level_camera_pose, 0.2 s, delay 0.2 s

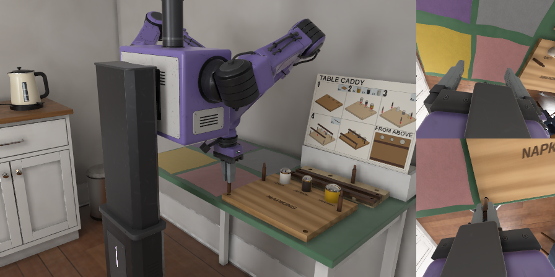R 77 482 1118, 7 100 5, 67 -1 -75, 12. L 68 355 1428, 0 100 0, 65 0 -76, 94. Base. Camera 567, 0 29 96, 100 -1 0
R519620529507600505567499425012 L517589607500600500565500424094 B500500500

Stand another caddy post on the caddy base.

R519622529507600505567499425000
